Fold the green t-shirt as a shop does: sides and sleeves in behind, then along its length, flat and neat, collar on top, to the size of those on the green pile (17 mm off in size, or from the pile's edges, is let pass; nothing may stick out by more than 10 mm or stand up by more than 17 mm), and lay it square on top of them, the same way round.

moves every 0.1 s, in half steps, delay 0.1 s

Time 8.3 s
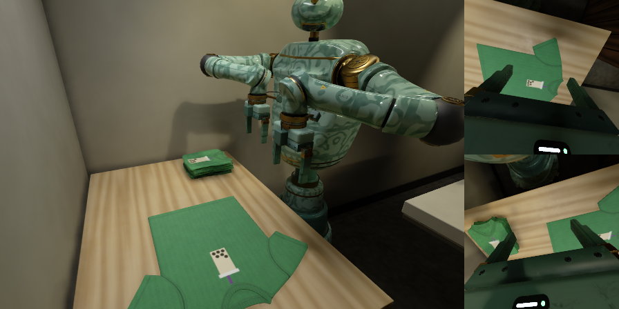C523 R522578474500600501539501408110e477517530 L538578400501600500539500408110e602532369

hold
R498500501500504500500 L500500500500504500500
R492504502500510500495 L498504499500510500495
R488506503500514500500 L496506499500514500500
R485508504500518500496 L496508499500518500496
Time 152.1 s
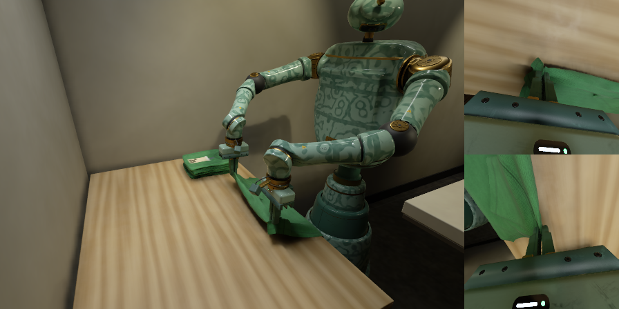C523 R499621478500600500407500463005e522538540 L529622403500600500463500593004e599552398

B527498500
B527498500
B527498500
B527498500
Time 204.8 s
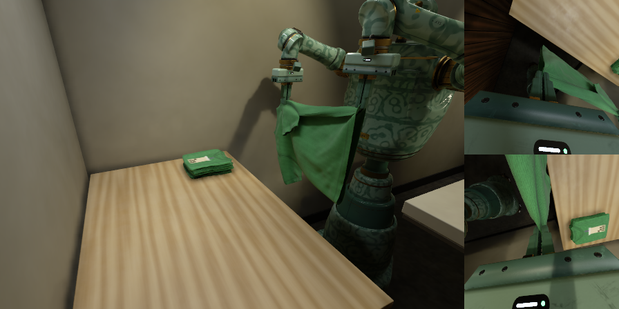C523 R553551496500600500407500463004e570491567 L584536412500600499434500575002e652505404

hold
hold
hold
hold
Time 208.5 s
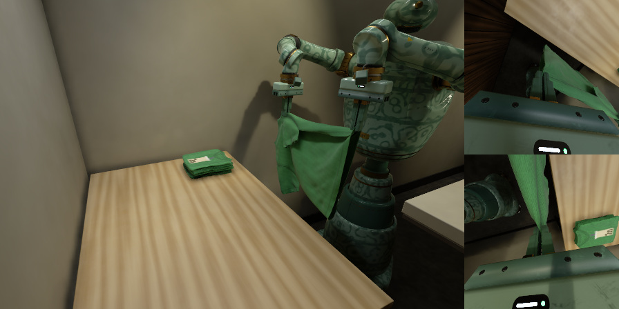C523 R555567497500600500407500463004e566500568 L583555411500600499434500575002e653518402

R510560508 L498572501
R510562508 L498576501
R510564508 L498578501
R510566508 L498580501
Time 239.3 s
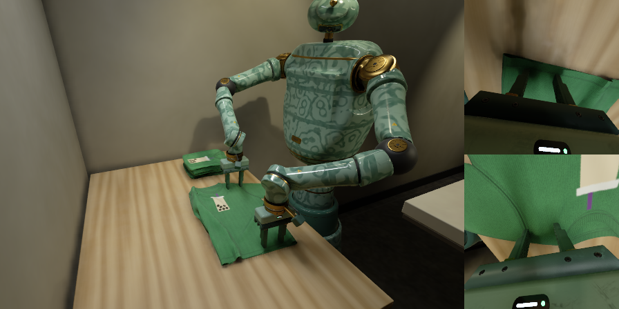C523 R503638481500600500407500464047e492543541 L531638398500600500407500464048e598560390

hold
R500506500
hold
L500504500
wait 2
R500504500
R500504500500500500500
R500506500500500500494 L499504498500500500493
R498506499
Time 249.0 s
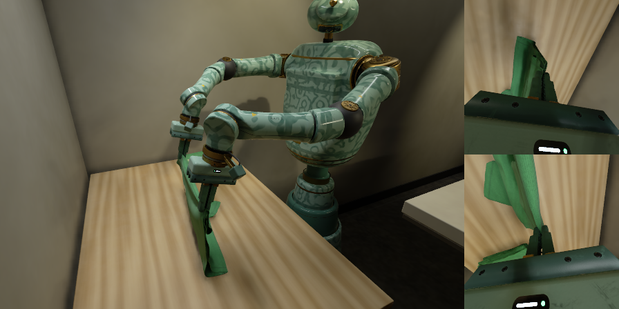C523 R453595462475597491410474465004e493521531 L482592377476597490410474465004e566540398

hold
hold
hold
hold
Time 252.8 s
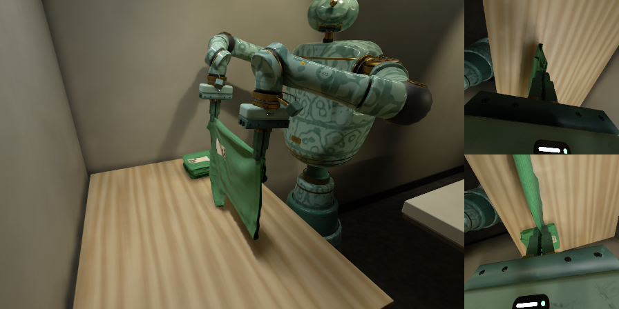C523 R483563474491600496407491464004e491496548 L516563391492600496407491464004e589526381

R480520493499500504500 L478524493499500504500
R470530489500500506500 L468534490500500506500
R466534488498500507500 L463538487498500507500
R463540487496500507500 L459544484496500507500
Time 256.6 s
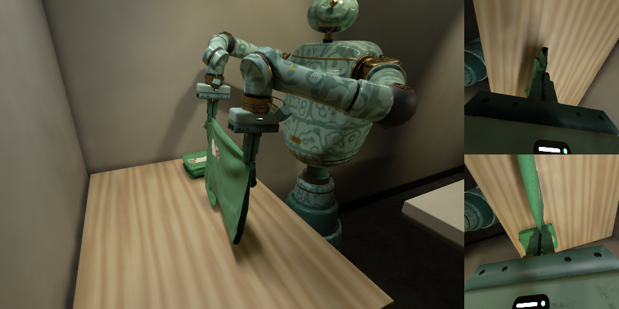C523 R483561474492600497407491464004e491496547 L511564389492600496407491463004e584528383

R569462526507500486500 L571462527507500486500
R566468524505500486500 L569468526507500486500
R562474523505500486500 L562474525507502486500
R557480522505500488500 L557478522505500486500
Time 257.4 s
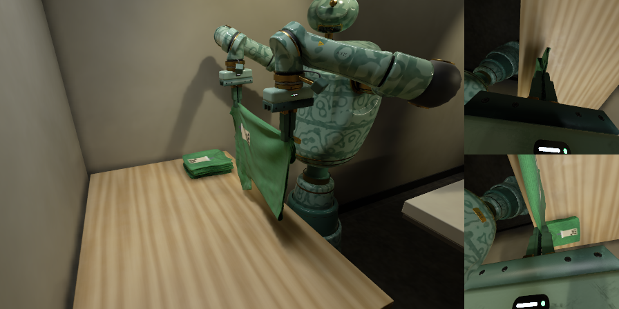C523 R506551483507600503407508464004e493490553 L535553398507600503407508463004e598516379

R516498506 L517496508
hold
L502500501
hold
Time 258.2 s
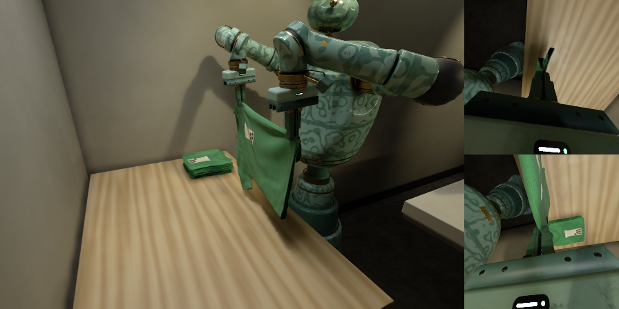C523 R509551484509599504407510464004e493490554 L538553399510599504407511464004e600515378

hold
hold
R501498502
hold
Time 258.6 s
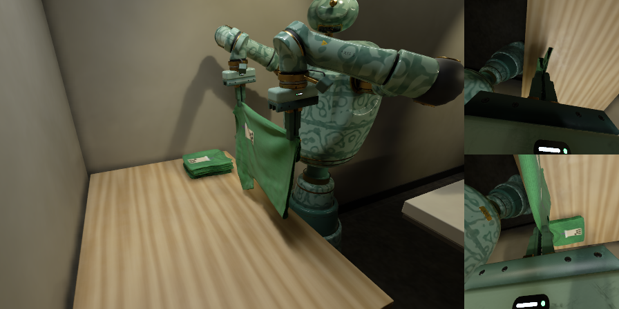C523 R509551484509599504407510464004e493490554 L538553399510599504407511464004e600515378

hold
hold
hold
hold
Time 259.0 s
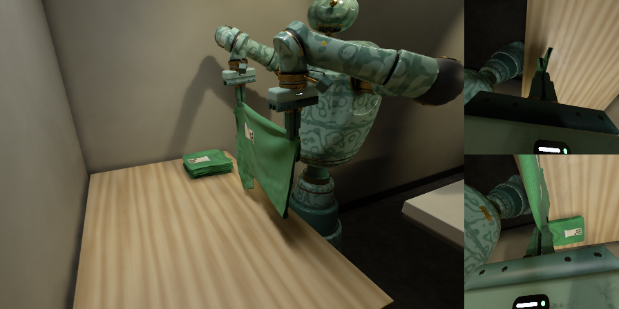C523 R509551484509599504407510464004e493490554 L538553399510599504407511464004e600515378

hold
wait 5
R481510492499500504500 L481510492499500504500
R459522486498500507500 L461524485496500509500
R441534478496500509500 L443536478495500512500
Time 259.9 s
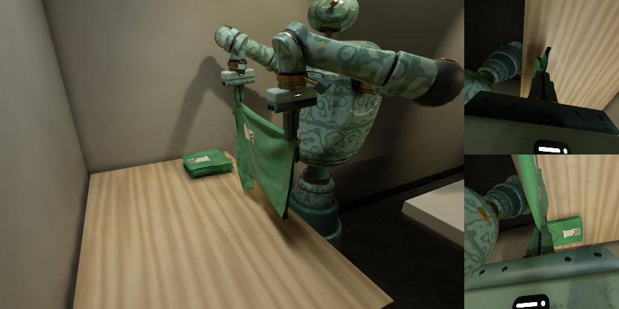C523 R505553483507600503407508464004e492491553 L534555398507600503407508464004e598517378

R431542474495500514500 L434542476495500512500
R425548472494500516500 L425550474493500514500
R420552471492500519500 L420556469492500519500
R413558469492500519500 L415564466493500520500
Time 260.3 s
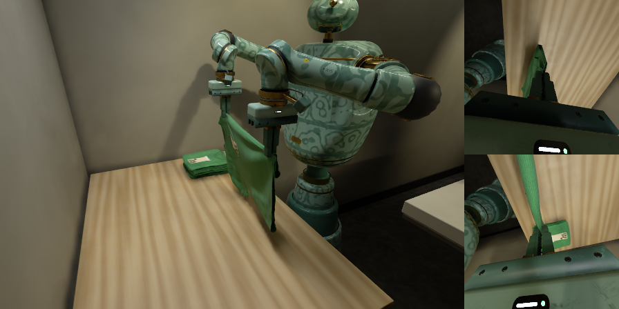C523 R492561478499600500407499464004e491494550 L521564393500600500407499464004e592523380

R408562466492500519500 L410568465493500520500
R407568466493500520500 L408572466493500520500
R409570468491500521500 L410572465491500521500
R413568469491500521500 L415572468491500521500
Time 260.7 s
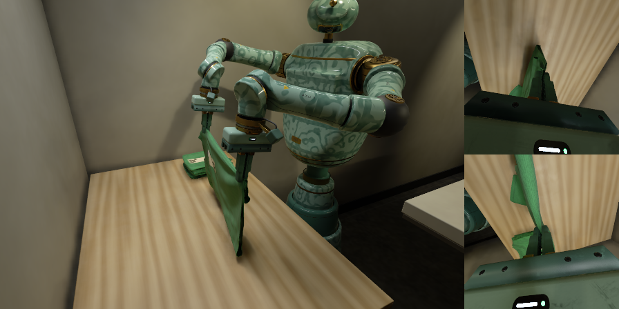C523 R473575470486599495408485464004e490503544 L503578386487599496408486464004e583534385

R420566469492500519500 L420570469491500521500
R427564473492500519500 L426568472492500519500
R434560476492500517500 L433562474492500519500
R443550480494500516500 L443554478492498517500
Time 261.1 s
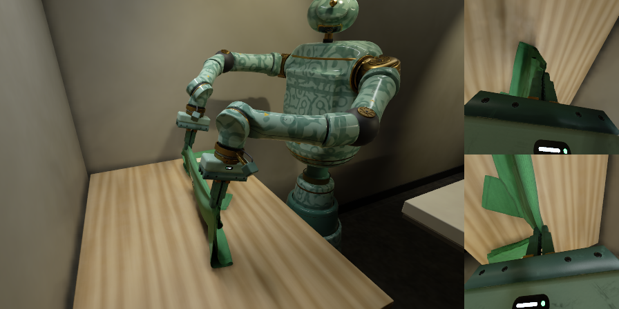C523 R457589464475596490410473465004e491514537 L487593380475597491410474465004e573542392

R455540485495500514500 L454544481493498512500
R475524490 L472526489496500507500
hold
hold
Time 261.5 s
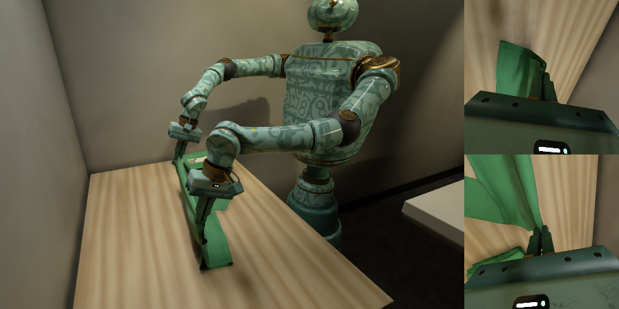C523 R449596461468594488412466466004e492522532 L479601376469594488412467466004e566545399

hold
hold
hold
hold
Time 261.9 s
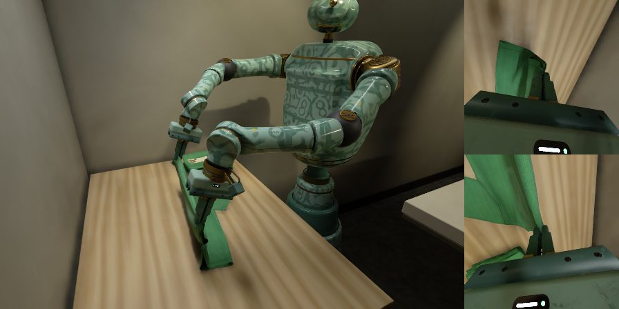C523 R449596461468594488412466466004e492522532 L479601376469594488412466466004e567545399

R501498502
hold
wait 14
R517504504499502502500 L509502504499502504500
R535510507499504502500 L520506507
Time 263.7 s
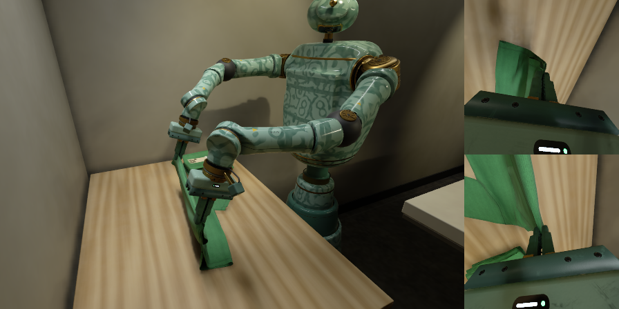C523 R449596461468594488412466466004e492522533 L479601376468594488412466466004e567545399

R554520511499506502500 L537514509500504506500
R566528514499506502500 L550522510500506506500
R574538516501506502500 L559532512497506505500
R579544517501504502500 L563538513499506504500
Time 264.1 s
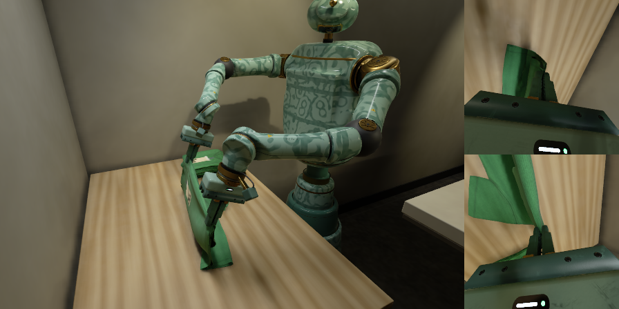C523 R463602464465593488412463470004e490521537 L489605378464592487413461470004e580551392

R579554517501504502500 L561546513499506504500
R577560517498506501500 L561552511499506504500
R576564515498506501500 L559554512499506504500
R568558515501506502500 L552552511499506504500
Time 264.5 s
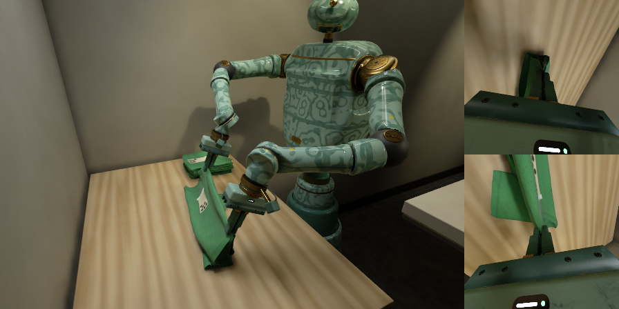C523 R477613467464593489411462473004e491525536 L500614381461591488413459473004e591555389

R544538509 L533532508
R517514504 L513512503
hold
hold
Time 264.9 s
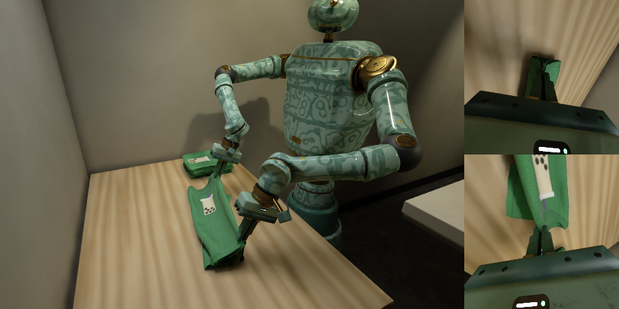C523 R484619469463592490411462475004e492529534 L505620382459590488413457475004e599557388

R500498500498500501500
hold
hold
hold
hold
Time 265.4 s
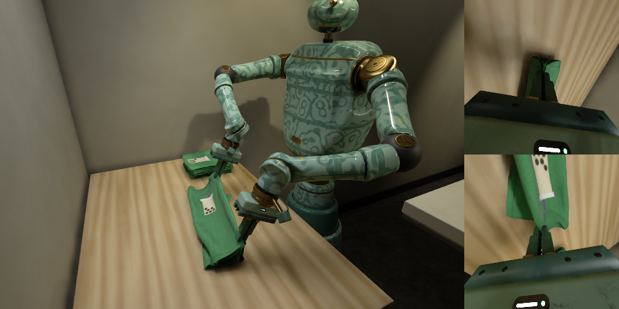C523 R484619469463592490411462475004e492529535 L505620382459590488413457475004e599557388

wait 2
R524520506499502502500 L522518505501502502500
R548542510499504502500 L541538508501504504500
R559548512499506502500 L550544510499506504500
R554540509499506502500 L544538509499506504500
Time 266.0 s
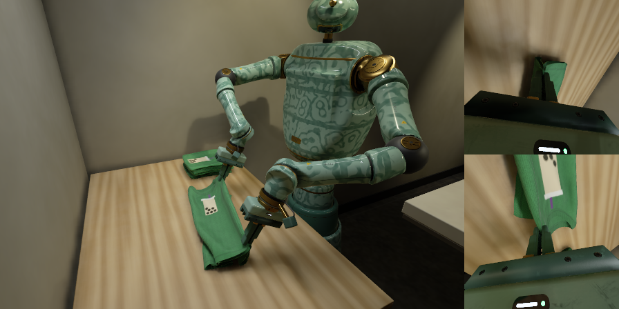C523 R490625470462592490411461477004e493532534 L510625383457590489413456477004e603558387

R546530511499506502500 L538528511499506504500
R538520513501504502500 L536518511499504504500
R523510509 L525508508
R509502504500502500500 L511502503501502502500
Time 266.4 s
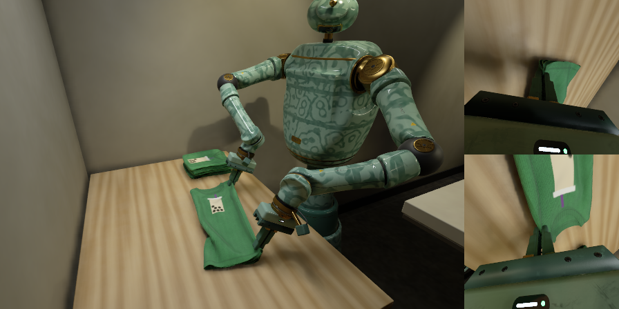C523 R499630472460591491411459480004e495537531 L518630385454588490414453480004e611559387

hold
hold
hold
hold
hold
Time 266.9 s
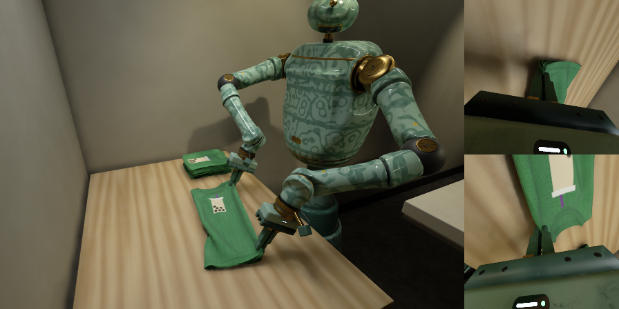C523 R499631472460591491411459481004e495537530 L519631385454588491414453481004e612559386

R505502503 L505504503
R509506504 L511508503
R514506505 L515510502
R513504503502500499513 L513508503498500499513
R509504502 L509506504
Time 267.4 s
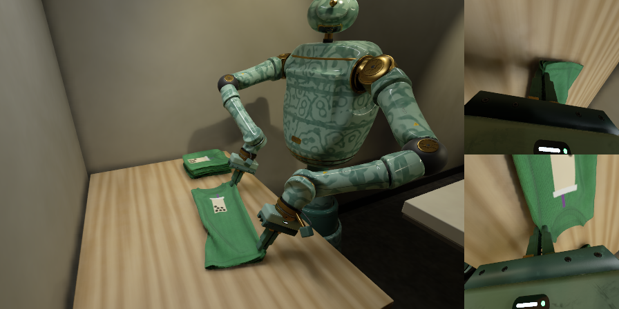C523 R501631473460591491411459481004e495538530 L520632385454588491414453481004e614559386

R502502501 L503502503500500500500
hold
R500498500500500500525 L500496500500500500525
R502494501 L504492501
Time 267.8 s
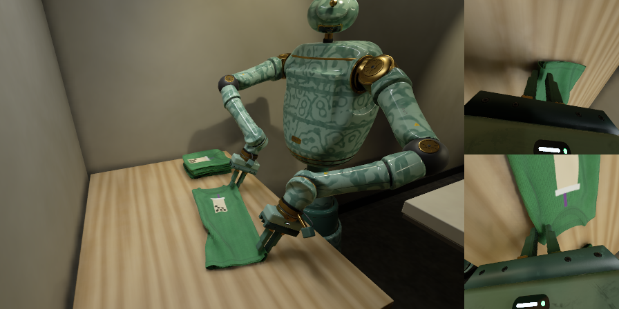C523 R502632473461591492411460480017e496539530 L521633386454588490414453481017e614559387

R504486501 L507488502
R509478502 L511480503
R513474503 L513474503
R513474503499502498500 L513474503501498498500
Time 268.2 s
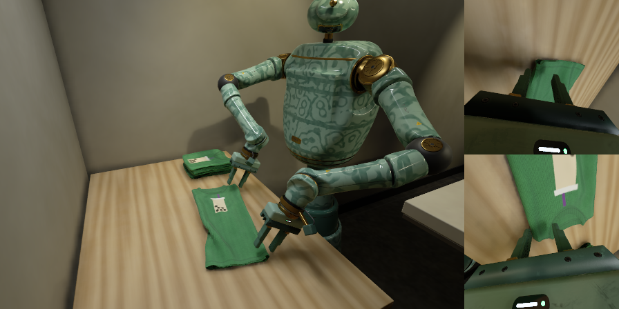C523 R503630473461592492411460480042e495537530 L523631386454588490414453481042e615558386

R511476503500504494503 L511478503502494493503
R509474502500506492500 L512474505505490488500
R507468502501508487500 L513470509507488486500
R502462501500510485500 L509462512506486484500
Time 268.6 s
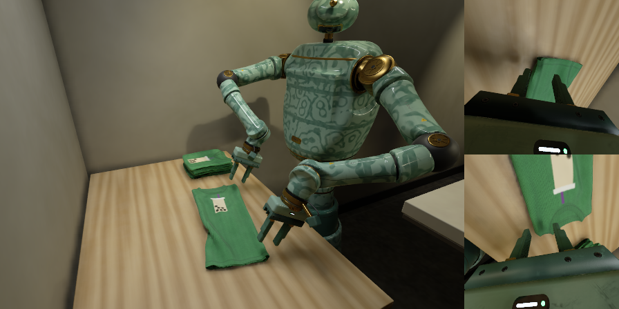C523 R505624474464593493408464483045e494532531 L525625387460591490412459476045e616554384

R496456499502510483503 L506456517508484481504
R487452497501512481500 L498452523510482481500
R478450493501512481503 L491450527509482479500
R465448491501514481500 L479446532509480477500
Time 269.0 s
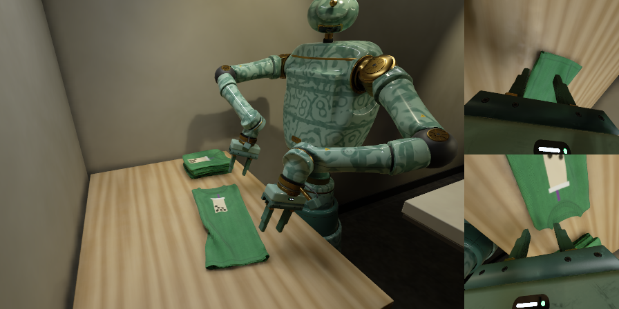C523 R504616474474597496404474489048e492529535 L526617390471595491412470465049e612552383

R456448489501514479500 L473446538510480477504
R448448489501512481500 L465446542511482479500
R443452486502510483503 L459448542510484481500
R443458486502510485500 L459454540508484481500
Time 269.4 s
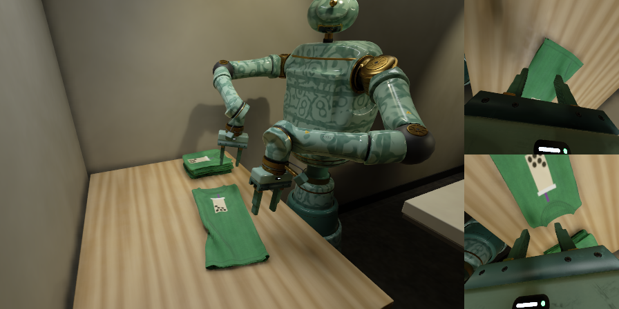C523 R494604471489599499401489499054e490523539 L520604399488599496414488450053e595549385

R445462485501510487500 L460460537506486484500
R451468488499508490500 L465468532505490488500
R461476492500506492500 L474474525504492491503
R479488497 L485484514
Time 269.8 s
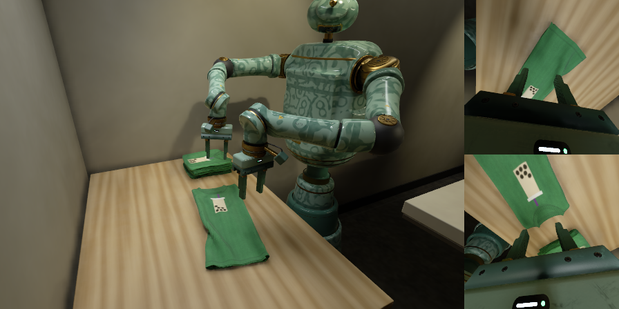C523 R484597468498600500400498505054e490521538 L513598405498600499418498442053e584545388

R493496498
hold
hold
hold
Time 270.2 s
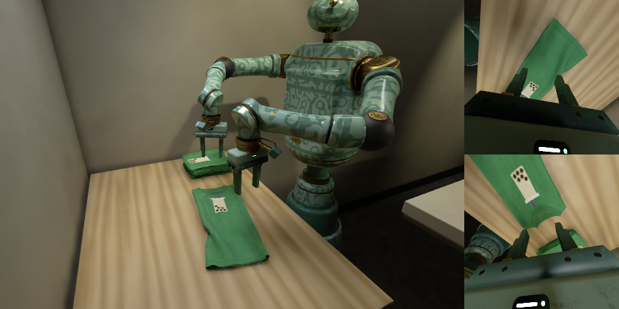C523 R481596468500600500400500506054e490521537 L511596407500600500419500441056e580544389

L501500502
hold
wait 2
B501500500
B505500500
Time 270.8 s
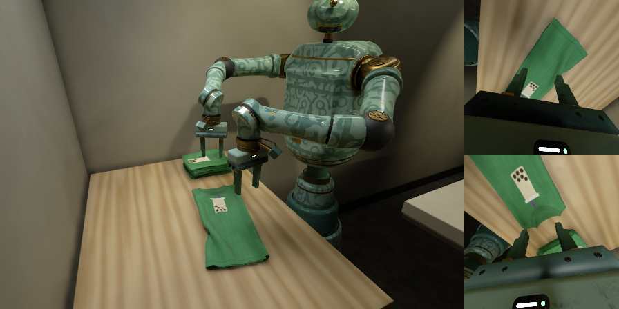C523 R481596468500600500400500506054e490521537 L510596407500600500419500441056e580544389

B510500500
B515500500
B519500500
B521500500
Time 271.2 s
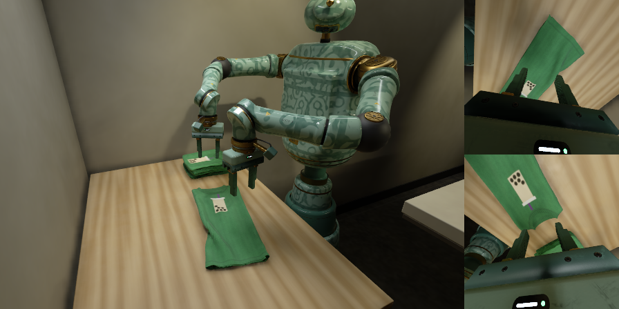C523 R476596465500600500400500506054e485521535 L505596404500600500419500441056e575544386

B520500500
B518500500
B515500500
B511500500
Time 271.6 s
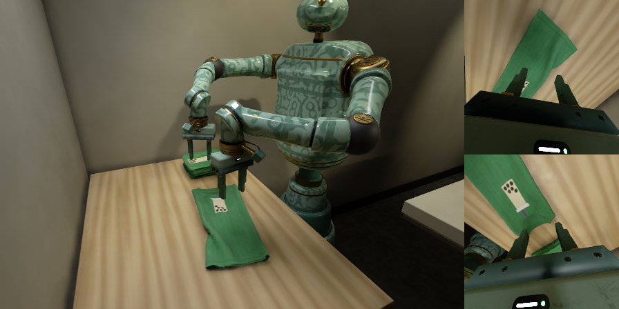C523 R469596462500600500400500506054e478521532 L498596401500600500419500441056e568544383

R502498501
hold
hold
hold
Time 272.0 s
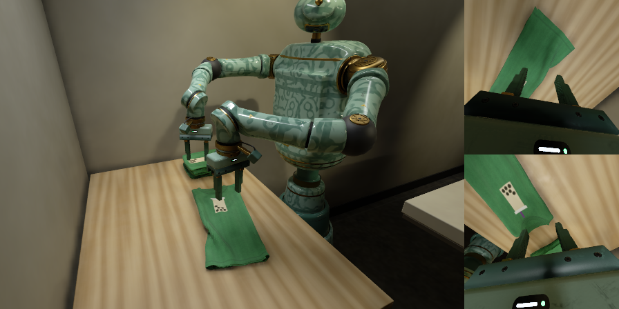C523 R469596461500600500400500506054e477521531 L497596401500600500419500441056e567544383

hold
R499502498500506500500 L504502515501494502500
R502504499500512500500 L509504533501488502500
R504506499500516500500 L512506545501486502500
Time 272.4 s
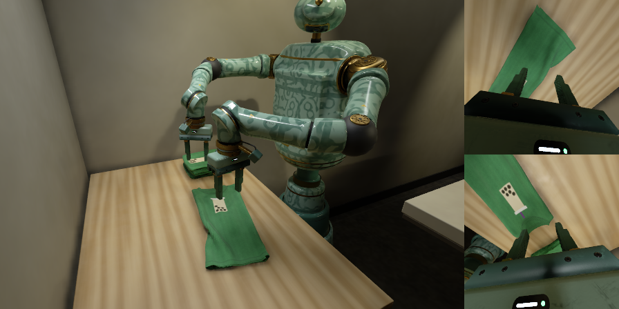C523 R468596461500600500401500510054e477521531 L498596403499600500422499438056e567544383

R503506497500518500500 L511508549503484503500
R501508496502520499500 L512510553503482503500
R501510496502522499500 L512510555503480503500
R503512497500526500500 L511512559503478503500
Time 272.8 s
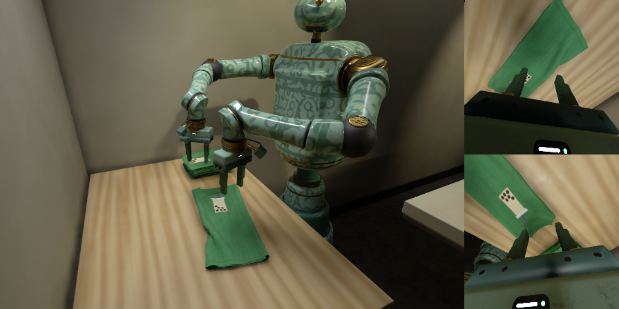C523 R469598460500600501403500522054e478523530 L500598413497600501429499429056e568546383

R503512497499526498500 L512514561501476504500
R503514497499528498500 L510516563502476506500
R503516495500528500500 L508516564503474505500
R503518495502530499500 L508518562503472505500
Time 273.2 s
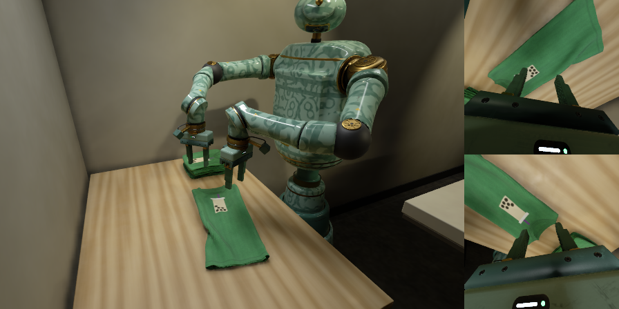C523 R469601459501600501410501543054e478526528 L502602427493600501445497417056e565548386

R503520497502530499503 L508520562503472505500
R504522499500532500500 L508522562503472505500
R504524499500532500500 L505524561503472505500
R503526497499532498500 L502524557503472505500
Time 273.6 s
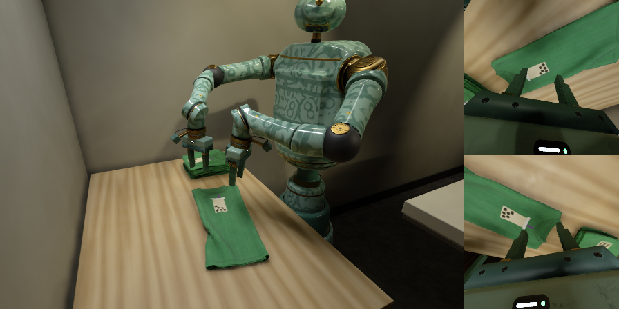C523 R470605459502600501420501560057e479528527 L503606438490599501461497408056e563551388

R505526497499532498500 L501526553503472505500
R505526497502532499500 L499526552502472506500e485530531
R504526499502532499500 L499528550502472506500
R502526499500530500500 L497528544503472505500
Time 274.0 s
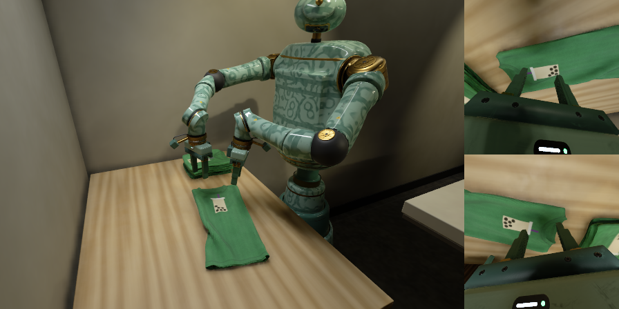C523 R470611458503600502437500577057e480533526 L503611449486599500480497402056e559556394

R504528501500528500500 L496528540503474505500
R504528501500528500500 L495526536502474506500
R504528501502526499500 L494526533502476506500
R504526499500526500500 L493526529502478506500
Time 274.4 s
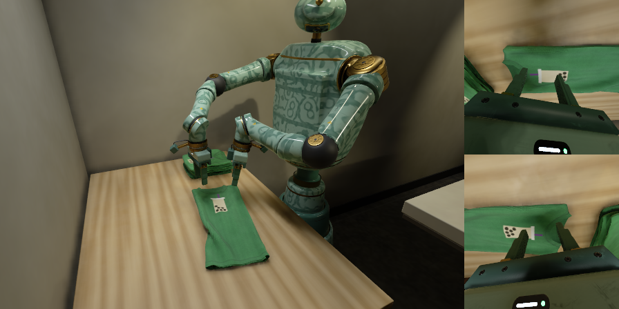C523 R471617458504600502454500589057e482537525 L502618457482598498500498400056e556561401

R504524501500524500500 L492526527503480505500
R502522501500522500500 L493524522503480503500
R504522501501518498500 L492520519501482504500
R504520501500516500500 L494518516501484504500
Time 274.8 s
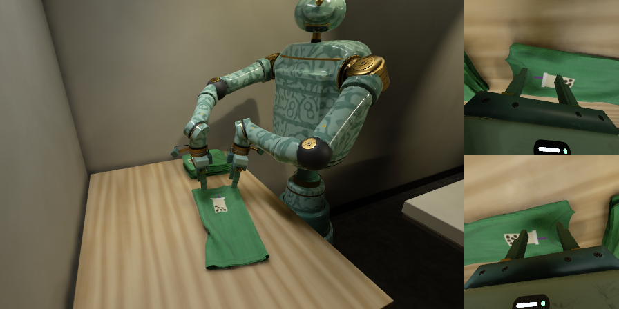C523 R472622458505600502470500595057e483541524 L500623462480598496515499401056e555566406

R502516501500514500500 L495516514501488504500
R502510501500510500500 L496510507501492502500
hold
hold
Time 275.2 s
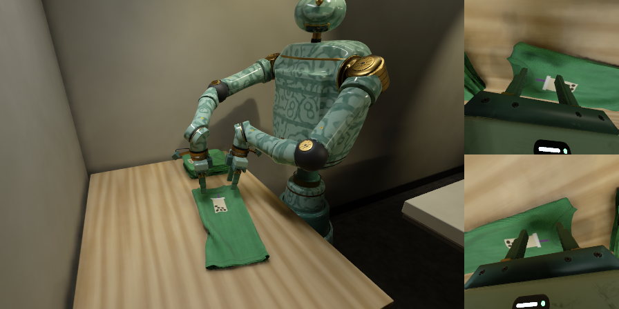C523 R472625458505600501478500598057e484544524 L499626464478598495523500403056e554568410

R500498500
hold
hold
R500498500
hold
R500498500
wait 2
R501506498 L504506499
R501514496 L505514497
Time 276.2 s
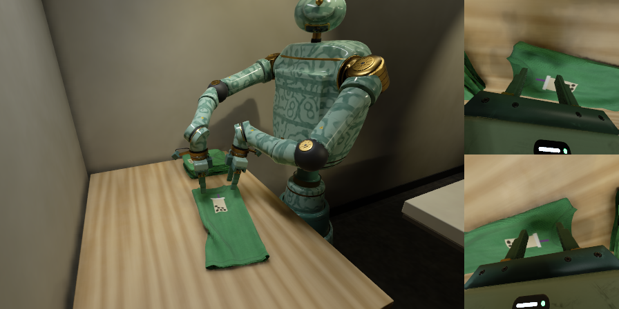C523 R472625458505600501478500598057e484544524 L499626464478597495523500403056e554568410

R502522493 L507524496
R502526493 L507526494
R502526493 L507524494
R502520493 L505518497501502502500
